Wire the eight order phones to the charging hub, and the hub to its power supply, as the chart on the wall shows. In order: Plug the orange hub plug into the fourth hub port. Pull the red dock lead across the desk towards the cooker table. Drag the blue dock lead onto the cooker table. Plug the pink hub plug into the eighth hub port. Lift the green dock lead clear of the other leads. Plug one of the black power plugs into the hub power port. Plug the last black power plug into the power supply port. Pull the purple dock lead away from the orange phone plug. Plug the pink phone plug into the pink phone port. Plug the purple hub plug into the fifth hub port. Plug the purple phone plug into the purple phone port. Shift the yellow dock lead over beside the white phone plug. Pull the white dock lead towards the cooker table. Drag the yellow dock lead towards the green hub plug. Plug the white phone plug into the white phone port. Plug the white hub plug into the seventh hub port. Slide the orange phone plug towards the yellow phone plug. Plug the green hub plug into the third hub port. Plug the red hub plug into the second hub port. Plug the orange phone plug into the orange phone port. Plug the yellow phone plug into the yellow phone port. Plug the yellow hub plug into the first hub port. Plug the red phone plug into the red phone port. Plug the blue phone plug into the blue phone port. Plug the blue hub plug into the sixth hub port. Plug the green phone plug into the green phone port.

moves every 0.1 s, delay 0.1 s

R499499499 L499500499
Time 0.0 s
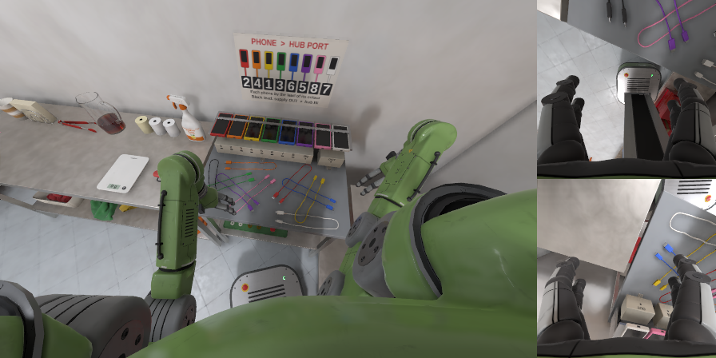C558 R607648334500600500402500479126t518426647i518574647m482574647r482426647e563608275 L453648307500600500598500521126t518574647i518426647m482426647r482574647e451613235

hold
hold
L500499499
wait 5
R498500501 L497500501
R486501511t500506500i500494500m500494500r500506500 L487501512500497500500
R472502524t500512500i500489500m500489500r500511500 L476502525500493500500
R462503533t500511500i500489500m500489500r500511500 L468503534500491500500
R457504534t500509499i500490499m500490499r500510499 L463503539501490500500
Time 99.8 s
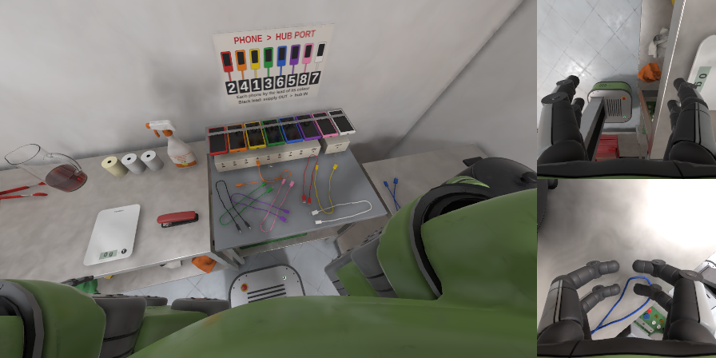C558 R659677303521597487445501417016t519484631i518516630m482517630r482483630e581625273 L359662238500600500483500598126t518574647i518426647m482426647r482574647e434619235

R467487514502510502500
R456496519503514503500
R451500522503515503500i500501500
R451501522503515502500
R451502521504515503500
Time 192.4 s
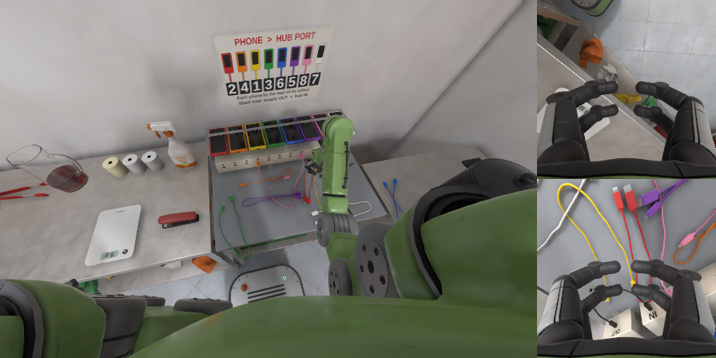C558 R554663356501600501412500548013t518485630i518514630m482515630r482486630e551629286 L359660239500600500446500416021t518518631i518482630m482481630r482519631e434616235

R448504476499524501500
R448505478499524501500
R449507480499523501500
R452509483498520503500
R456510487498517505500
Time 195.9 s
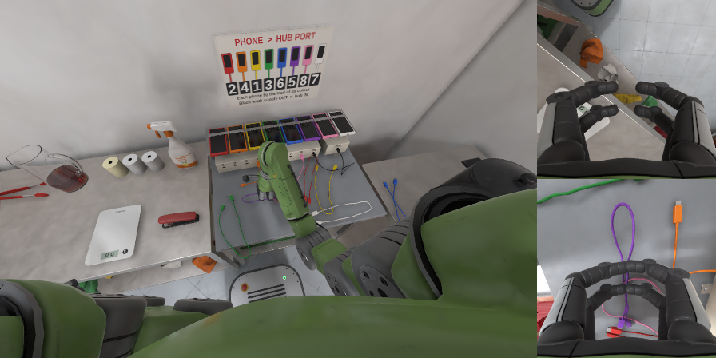C558 R496671337486599498483500599000t517497630i518505631m482505631r482493631e538641276 L359660239500600500446500416021t518518631i518482630m482481630r482519631e434616235

hold
R501500499t499523478
hold
hold
hold
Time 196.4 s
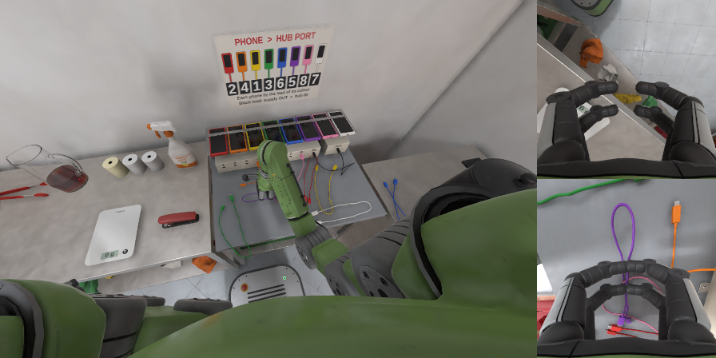C558 R496670337486599497483500599000t517497630i518505631m482505631r482493631e537640276 L359660239500600500446500416021t518518631i518482630m482481630r482519631e434615235

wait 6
R504485497504500499500
R507470494508500497500
R509463492510501497500
R510463490510501497500
R512466487510501499500
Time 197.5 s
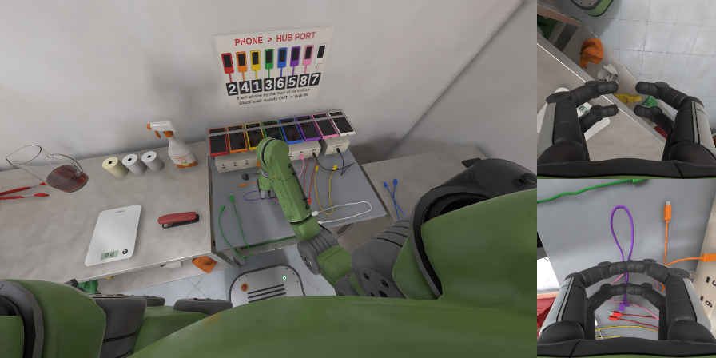C558 R499660336489599507483491598000t517497630i518505631m482505631r482493631e539634272 L359660239500600500446500416021t518518631i518482630m482481630r482519631e434615235

R513471483510500501500
R515476480511500503500
R516479477511500504500
R517483474510500505500
R517488474509500505500m500465464
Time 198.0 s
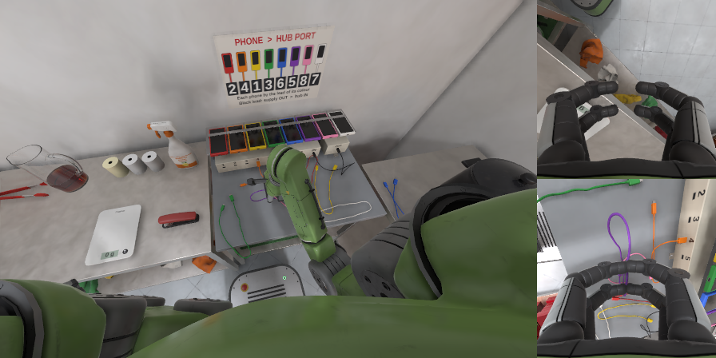C558 R506645327486595527485471594000t517497630i518505631m482506632r482494631e546633259 L359660239500600500446500416021t518518631i518482630m482481630r482519631e434615235

R515498478503500503500r500535465
R512507484496499500500
R510513489492499498500
R506517491491499498500
R498519492491499500500
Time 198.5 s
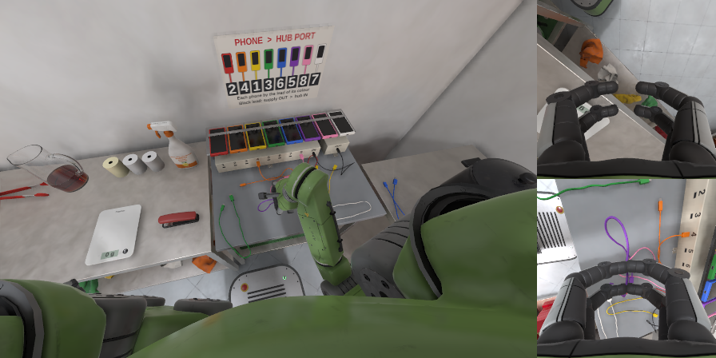C558 R512644317482594529485468594000t517497630i518505631m482506632r482494631e552636248 L359660239500600500446500416021t518518631i518482630m482481630r482519631e434616235

R490521493490499501500
R485521495490499502500
R482521496491499502500
R480522497492499502500
R479523497493499501500
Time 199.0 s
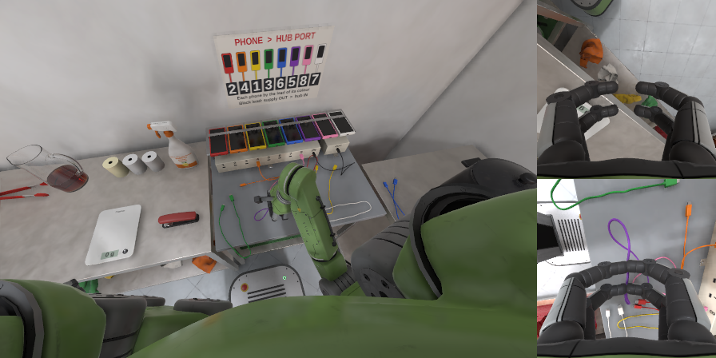C558 R507656314481597512484484597000t517497630i518505631m482506632r482494631e551637250 L359660239500600500446500416021t518518631i518482630m482481630r482519631e434616235

R480524498495500501500r500535464
R480526498496500501500
R480526498497500501500
R481526499497500501500
R481526498497500501500
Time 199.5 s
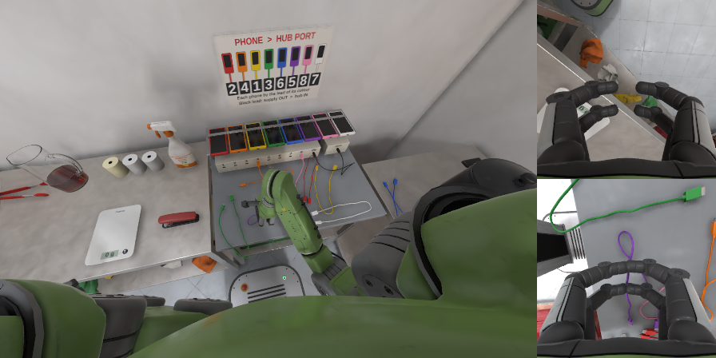C558 R495670312480598502483494598000t517497630i518505631m482505632r482494632e548644255 L359660239500600500446500416021t518518631i518482630m482481630r482519631e434616235

R481526498497500500500
R481525499497500500500
R483523499498500501500
R491514499499500501500
R498504499
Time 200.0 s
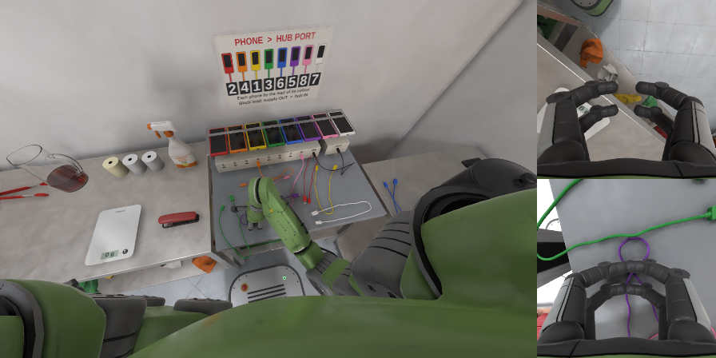C558 R485684312481598497483500599000t517497630i518505631m482505632r482494632e545646258 L359660239500600500446500416021t518518631i518482630m482481630r482519631e434616235

hold
hold
hold
hold
hold
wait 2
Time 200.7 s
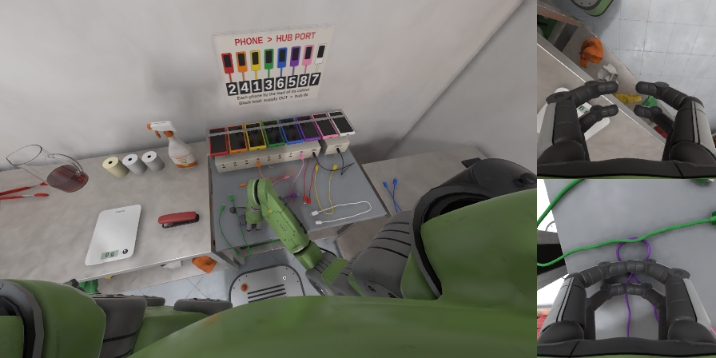C558 R484685311480598496483500599000t517497630i518505631m482505632r482494632e545646258 L359660239500600500446500416021t518518631i518482630m482481630r482519631e434616235

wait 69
Rt501518483i500470472m500470471r500530471
Rt501504493i500487488m500487487r500514487
Rt501490499i500507498m500507497r500494497
Rt501487501i500513500m500512499r500489499
Rm500513501r500488501
Ri500508502
Rm500503500r500497500
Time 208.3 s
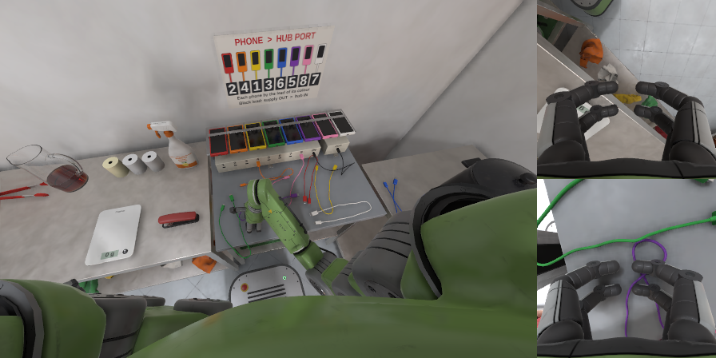C558 R484685311480598496483500599017t519484631i518516630m482517630r482483630e545646258 L359660239500600500446500416021t518518631i518482630m482481630r482519631e434615235

hold
Rm500499500r500501500
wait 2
R501499499
R501494499
R501486500
R507482509500499499500
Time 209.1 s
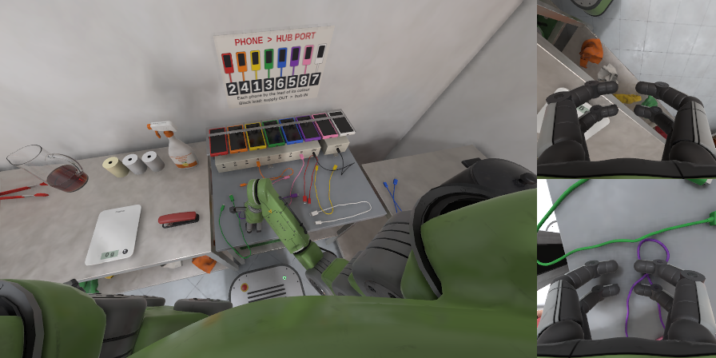C558 R484683311480598496483500599019t519482631i518517631m482518631r482482631e545646259 L359660239500600500446500416021t518518631i518482630m482481630r482519631e434616235

R515481522500498498500
R521486534501498496500
R525492541501498495500
R528496543501498495500
R528496544501497495500
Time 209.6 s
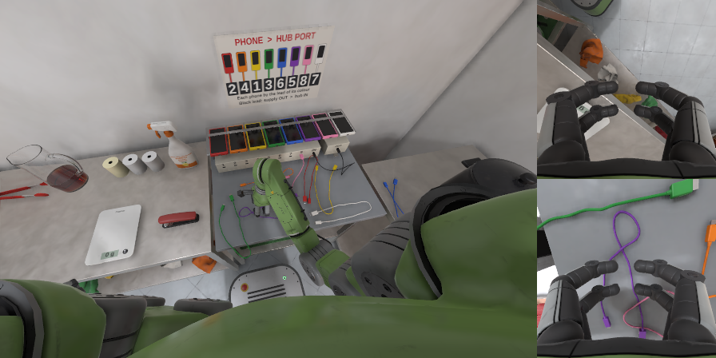C558 R493676327485599497480500598019t519482631i518517631m482518631r482482631e540643267 L359660239500600500446500416021t518518631i518482630m482481630r482519631e434616235

R528496544502497494500
R528496544502498494500
R528496543502498494500
R528496543502497494500
R526500539502497495500
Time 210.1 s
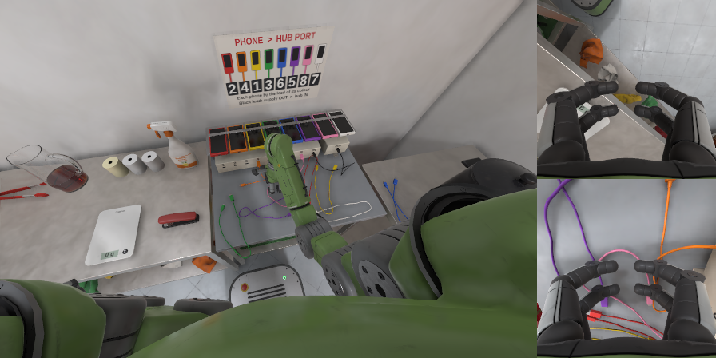C558 R508674351495600498475501597019t519482631i518517631m482518631r482482631e537638283 L359660239500600500446500416021t518518631i518482630m482481630r482519631e434615235

R522505533502498496500
R514505520
R505502507
hold
hold
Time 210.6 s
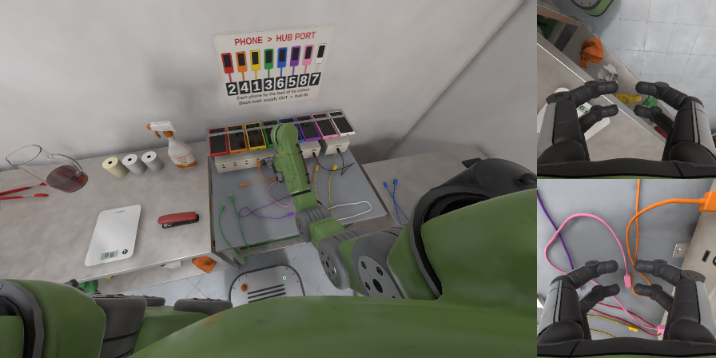C558 R516676363500600499473501596019t519483631i518517631m482518631r482482631e537634292 L359660238500600500446500416021t518518631i518482630m482481630r482519631e434615234

hold
hold
R502511498500495500500
R503520496500491500500
R504521495501491500500
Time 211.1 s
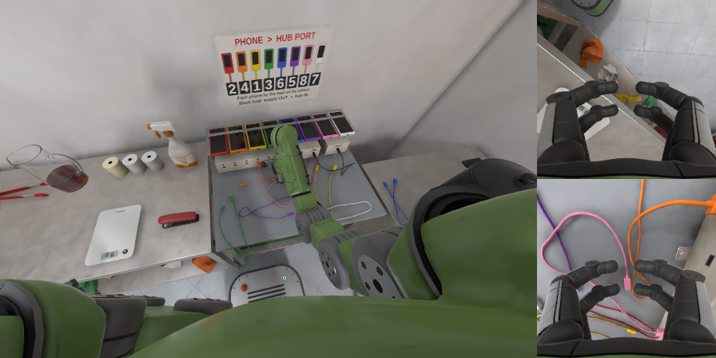C558 R516679362500600499468501595019t519483631i518517631m482518631r482482631e537635292 L359660239500600500446500416021t518518631i518482630m482481630r482519631e434615235

R503517496501493500500
R502512497
R501508499
R502504502
R504503504
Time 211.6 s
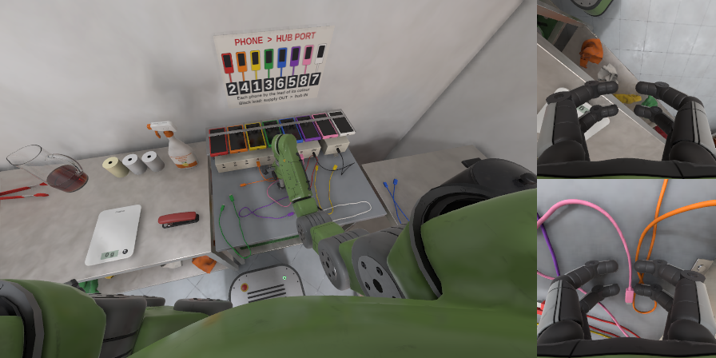C558 R517686362500600500460500592019t519483631i518517630m482517630r482482631e538637289 L359660239500600500446500416021t518518631i518482630m482481630r482519631e434616235

R508502505
R511502504
R508502503
Ri500502502m500502502
R503502499i500503502
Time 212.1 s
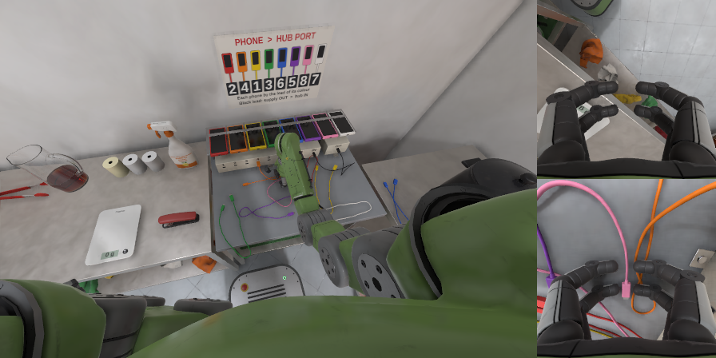C558 R519686364500600500460500592018t519483631i518516629m482516629r482482631e539637291 L359660239500600500446500416021t518518631i518482630m482481630r482519631e434616235

hold
Rt500503500i500499502m500499502r500503500
Rt500505500i500496501m500496501r500505500
Rt500505500r500505500
Rt500504500i500496501m500495501r500505500
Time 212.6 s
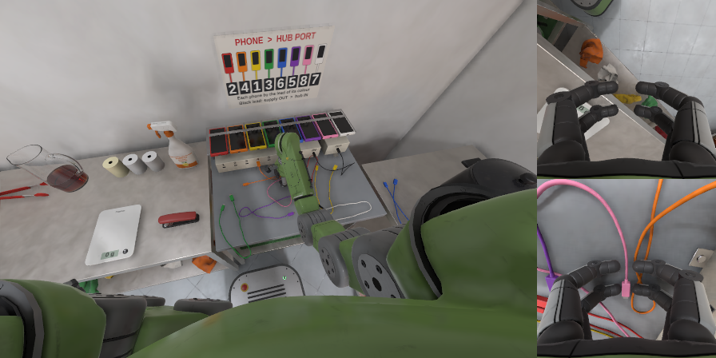C558 R520686364500600501460499592013t519486631i518515630m482515630r482486631e539637291 L359660239500600500446500416021t518518631i518482630m482481630r482519631e435616235

Rt500503500i500496501m500496501r500505500
Rt500503500i500496501m500501501r500500499
Rt500504499i500495500m500501500r500500499
Rt500504500i500495500
Rt500504500i500495500
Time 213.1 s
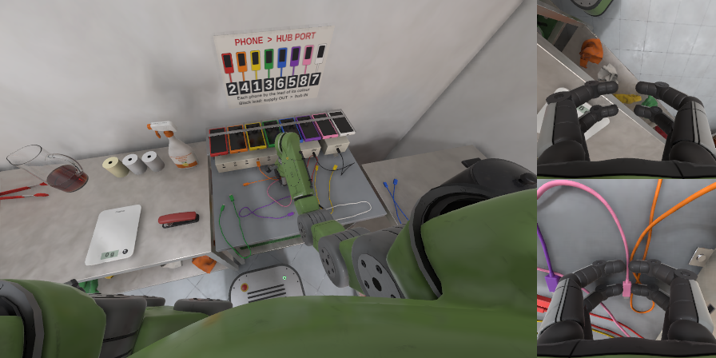C558 R520686364500600501460499592002t519492631i518510630m482513630r482487631e539637291 L359660239500600500446500416021t518518631i518482630m482481630r482519631e434616235

Rt500504500i500500501
Rt500504500
Rt500504500
Rt500504499
Rt500504496i500493496m500493497r500508496
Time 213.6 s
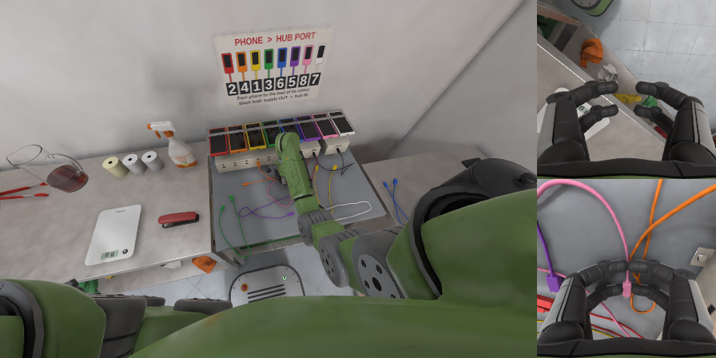C558 R520686364500600500460500592000t519496631i518509630m482514630r482487631e539637291 L359660239500600500446500416021t518518631i518482630m482481630r482519631e434616235

Rt500513489i500478486m500479487r500522486
Rt500521481i500469473m500469475r500531475
Rt500523478i500467469m500467471r500532471
R501499499r500533470
R501494499i500468470
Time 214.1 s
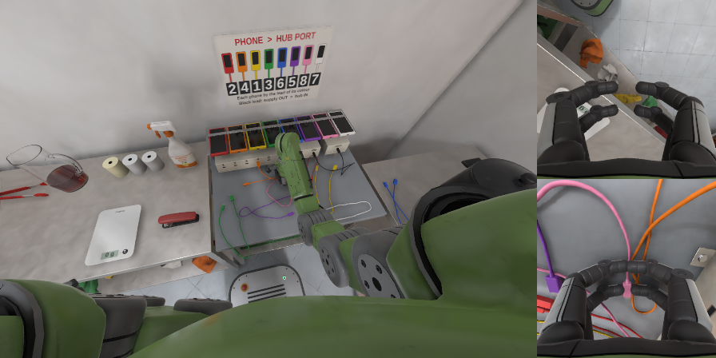C558 R520686364500600500460500592000t519497630i518507629m482513629r482489630e539637290 L359660239500600500446500416021t518518631i518482630m482481630r482519631e434616235

R500483498
R500470498500499500500t499522479
R506460498500492500500m500466471
R513455498500485500500
R521453498499478500500
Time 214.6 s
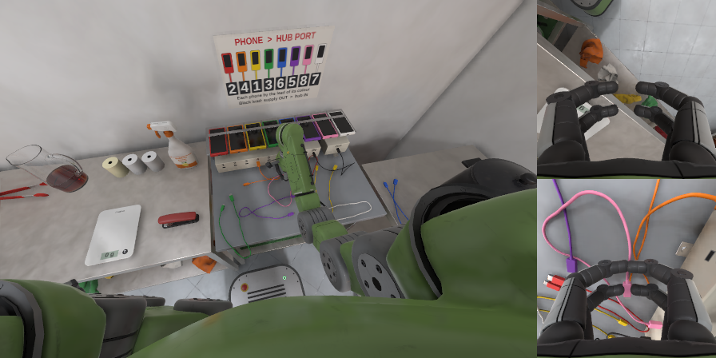C558 R521673363500600501453499588000t519497630i518507629m482513630r482489630e539635291 L359660238500600500446500416021t518518631i518482630m482481630r482519631e434615234

R527455498499472500500
R534459500499469500500
R540465502499469499500
R545474505500472499500t500522479
R549482508500475499500
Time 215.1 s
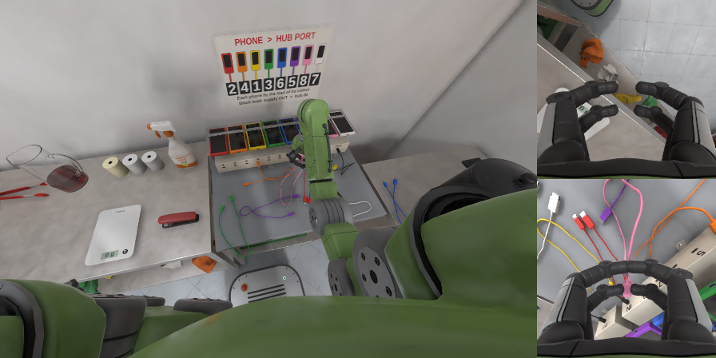C558 R535653364500600500418500558000t518498630i518507629m482512630r482489630e544618292 L359660239500600500446500416021t518518631i518482630m482481630r482519631e434615235

R551488510500476499500
R551491512500476500500
R550498515500475500500
R548504519500475499500
R544511524501474499500
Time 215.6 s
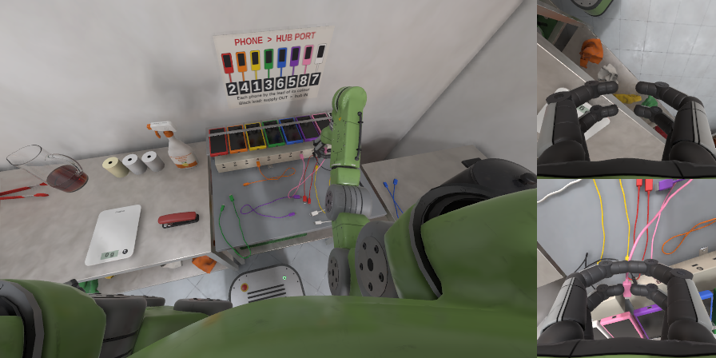C558 R564647371499600500401499510000t519498629i518507629m482512630r482489630e554609298 L359660239500600500446500416021t518518631i518482630m482481630r482519631e434615235

R537516527501475499500t500518483i500471475m500470475r500531474
R524517530501483499500t500515487i500476481m500474481r500527480
R511513530501492499500t500511490i500481486m500478486r500522485
R503507518t500507493i500487490m500483490r500517489
R499502506t500503496i500493495m500489494r500511493
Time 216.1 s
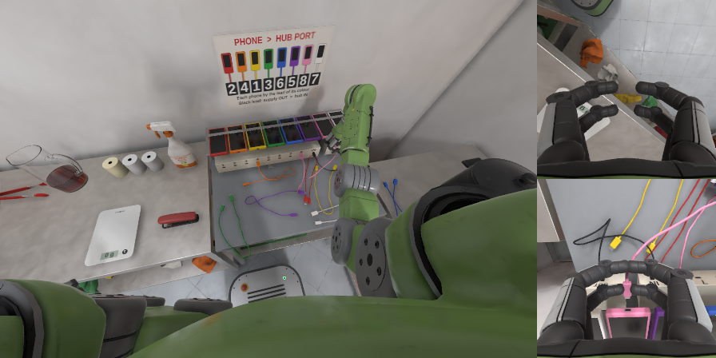C558 R578655385500600498402500479000t519497630i518507629m482512630r482489631e561606311 L359660238500600500446500416021t518518631i518482630m482481630r482519631e434615234

R498499499502500500500t500499499i500500499m500495498r500505497
Rt499498500i500502500m500497499r500503498
R500499499
hold
Rt500505496i500493496m500489494r500511494
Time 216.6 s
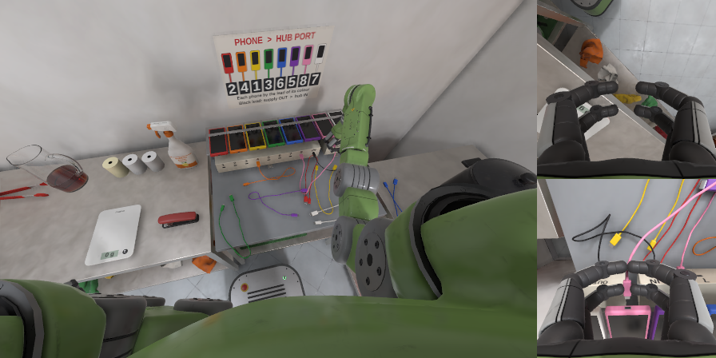C558 R578655386500600500402500479000t518494630i518509629m482512631r482489631e561606312 L359660239500600500446500416021t518518631i518482630m482481630r482519631e434615235

Rt500514489i500480485m500477483r500524483
Rt500520481i500472473m500467470r500533470
Rt500516485i500476477m500469473r500531473
Rt501512489i500480483m500473479r500527479
Rt501509493i500485489m500477485r500522484
Rt501505496i500490493m500483489r500517489
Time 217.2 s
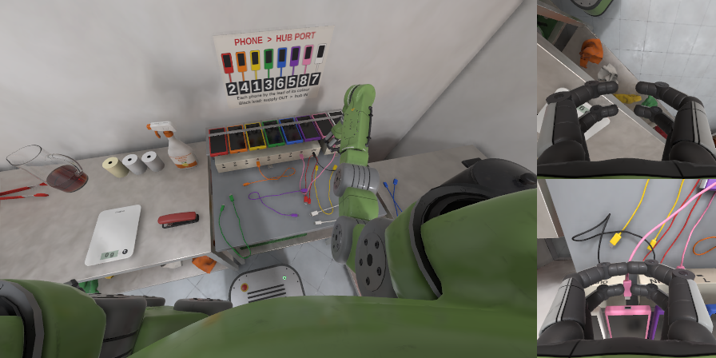C558 R578655386500600500402500479000t518496627i518507627m482512630r482489630e561606312 L359660238500600500446500416021t518518631i518482630m482481630r482519631e434615234

R499499504t500501498i500496497m500488493r500512493
R497498512t500497501i500503501m500494497r500505497
R497498516t500496502i500505502m500497498r500503498
R498498513
R498498509t500503499i500496498m500491495r500509495
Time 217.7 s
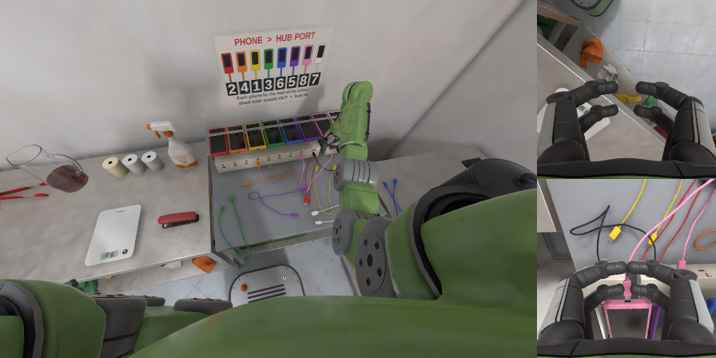C558 R577655391500600500402500479000t518493628i518509628m482512631r482489631e561604316 L359660239500600500446500416021t518518631i518482630m482481630r482519631e434615234

R498497508t500514490i500480486m500478484r500522483
R498498507t500522483i500470474m500468472r500532471
Rt500518485i500474477m500468471
Rt500514489i500478482m500471477r500528477
Rt500510492i500482487m500475482r500524482
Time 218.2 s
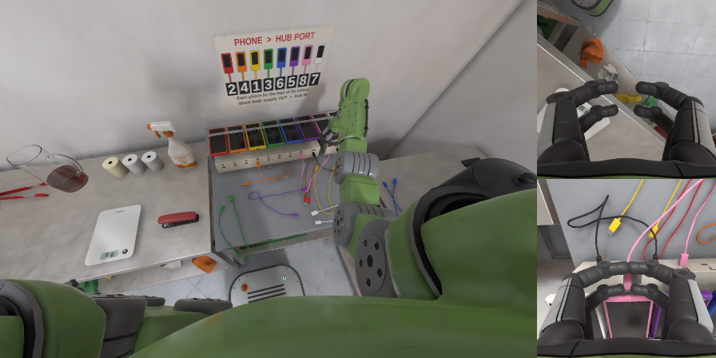C558 R576655395500600499402500479000t519497627i518508627m482513630r482489630e561602320 L359660239500600500446500416021t518518631i518482630m482481630r482519631e434616235

Rt500506495i500487492m500480487r500519487
R499497502t500502498i500493496m500486492r500514492
R500497500t500498501i500499500m500492496r500508496
R500498498t500495502i500504502m500497498r500503498
Ri500505502
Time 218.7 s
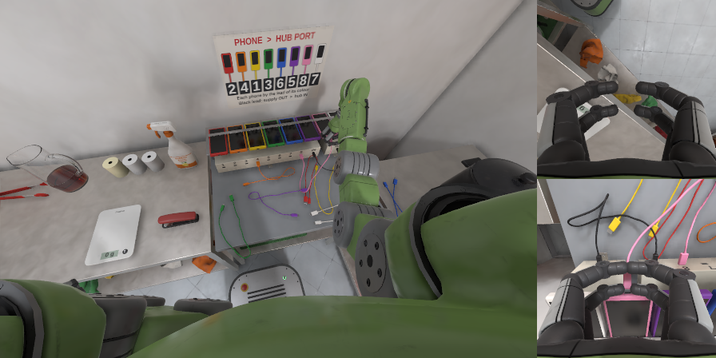C558 R576655395500600500402500479000t519495627i518507627m482512631r482489631e561602320 L359660239500600500446500416021t518518631i518482630m482481630r482519631e434615235

Rt500498501
Rt500509494i500488492m500484490r500516489
Rt500519486i500474480m500472478r500528477
Rt500521482i500471473m500467469r500534468
R501499497t500516488i500476481m500470475r500531474
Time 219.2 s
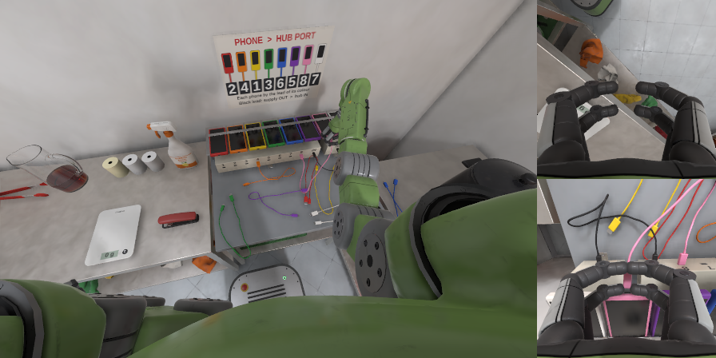C558 R576654394500600500402500479000t519496626i518507626m482512630r482489631e561602319 L359660238500600500446500416021t518518631i518482630m482481630r482519631e434615234

R503498486t500512491i500480485m500474480r500527479
R505497474t499508494i500485490m500478485r500522484
R507497468t499504497i500491494m500483490r500517489
R508497466t500500499i500496498m500489494r500511493
R508497466t500497502i500503502m500495498r500505497
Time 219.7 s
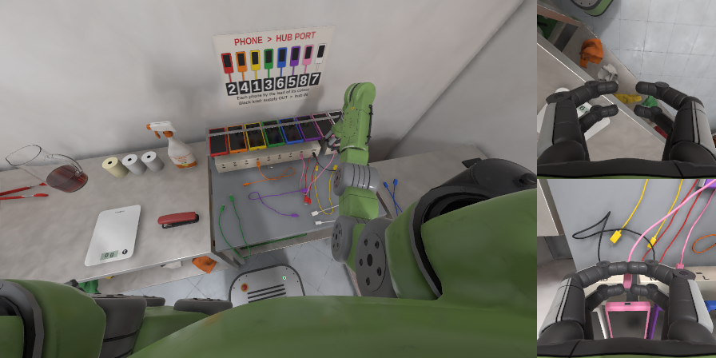C558 R578654385500600501402500479000t518496627i518507627m482512630r482489631e561607311 L359660238500600500446500416021t518518631i518482630m482481630r482519631e434615234

R507499466499502500500t500496503i500505503m500497499r500503498
R509501466499509500500t500497502
R511503465499518500500t500504498i500495497m500491495r500509494
R514506463499530500500t500515489i500480485m500478484r500522483
R516509463499539500500t500522482i500470473m500468471r500532471e500511474
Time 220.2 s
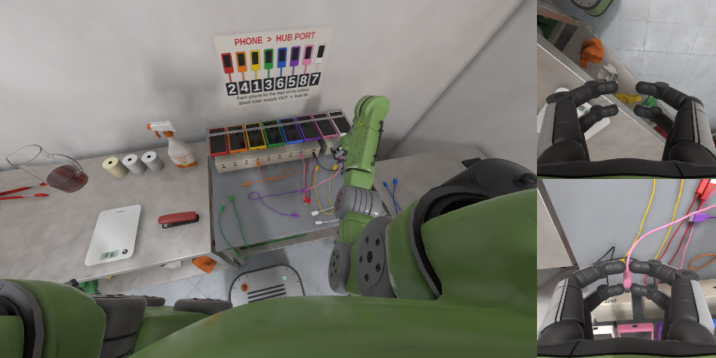C558 R583654368500600501400500492001t518493629i518510629m482512631r482489631e561613296 L359660239500600500446500416021t518518631i518482630m482481630r482519631e434615234

R517514467499542501500t500518485i500474477r500532471e501511477
R518518472499542501500t500514489i500478482m500471477r500529477e502513481
R520526481499540500500t500510492i500482487m500475482r500524482
R521533489499537500500t500506495i500487491m500480487r500519487
R522538495499535500500t500502498i500493496m500486492r500514492
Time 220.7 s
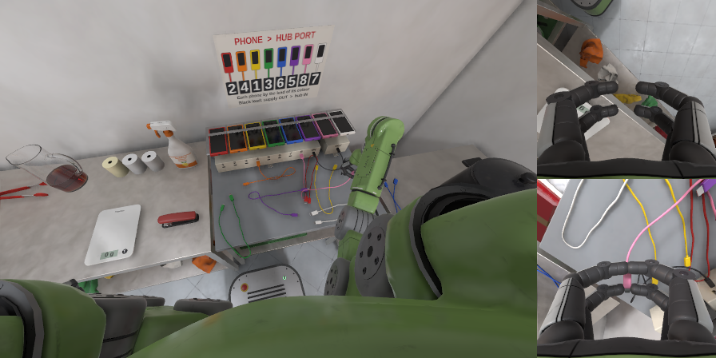C558 R592662353500600501421500562000t518497627i518507627m482512631r482489631e562621285 L359659239500600500446500416021t518518631i518482630m482481630r482519631e434615235

R521538499500532500500t500498501i500499500m500492496r500508496
R519531501501524500500t500495502i500504502m500497498r500503498
R517524502501515499500
R514518503500507499500t500498501
R513514504t500509494i500488492m500484489r500516489
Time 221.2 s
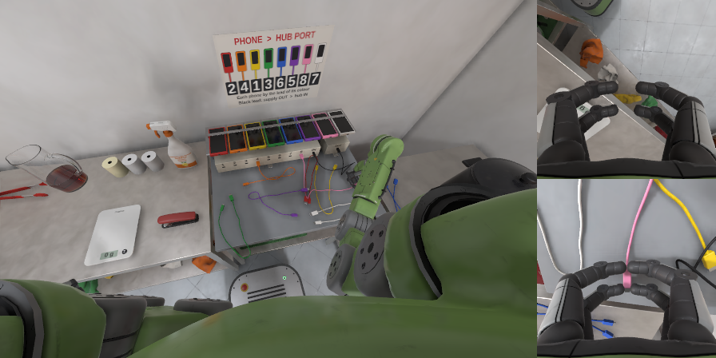C558 R602680352500600500461500592002t518492629i518510628m482512631r482489631e565630286 L359659239500600500446500416021t518518631i518482630m482481630r482519631e434615235

R511511504t500519486i500475480m500472478r500528478
R509509503t500519484i500473475m500468472r500532472
R506505501t500510491i500482485m500475481r500525480
R502503499501500500500t500495500i500500498m500490494r500509494
Rt501483504i500514504m500503500r500495500
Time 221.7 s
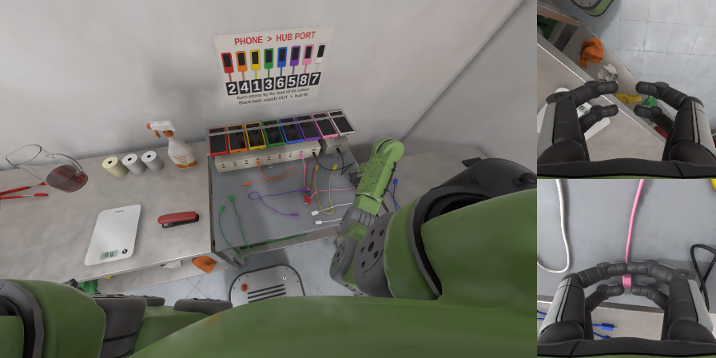C558 R608685354500600500463501593000t517496626i518507626m482512630r482489630e569630289 L359660239500600500446500416021t518518631i518482630m482481630r482519631e434615235

Rt501482504i500517505m500506500r500493500
Rt501488503i500513505m500507501r500492501
Rt500497501i500505502m500505501r500495501
Ri500500501m500501501r500499501
Rt500502500i500499500
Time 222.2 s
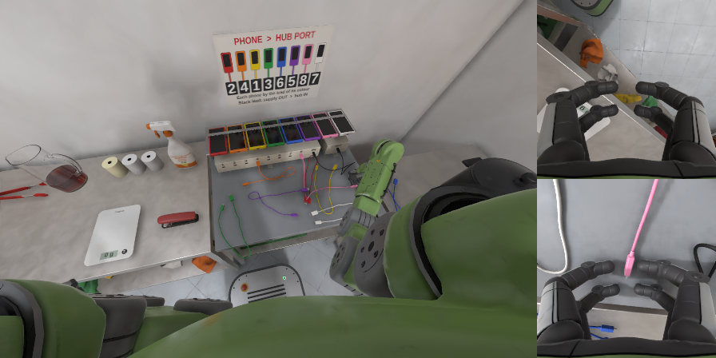C558 R607686354500600500463500593027t519478630i518521630m482518630r482482630e568630288 L359659239500600500446500416021t518518631i518482630m482481630r482519631e434615234

Rt500502500i500498500m500499500r500501500
R500499499
R499494499i500498500
R496489498t500501500
R488486495
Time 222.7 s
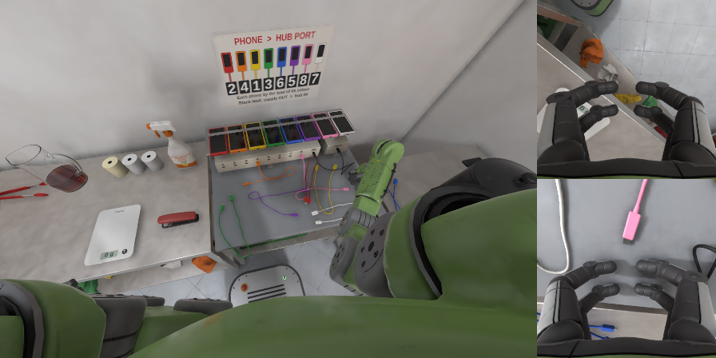C558 R607685354500600500463500593023t518481630i518519631m482518631r482482631e568630288 L359659239500600500446500416021t518518631i518482630m482481630r482519631e434615235

R482485492
R487490494
Rt500501500i500499500
hold
hold
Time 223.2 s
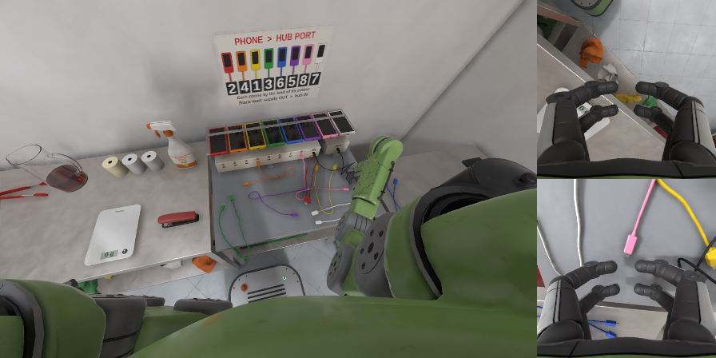C558 R602679352500600500463500593021t518482630i518518631m482518631r482483631e565630285 L359660239500600500446500416021t518518631i518482630m482481630r482519631e434615235

R489501497500507500500
R476501495500514500500
R470501494500517500500
R470502495500517500500
R475507496500514501500
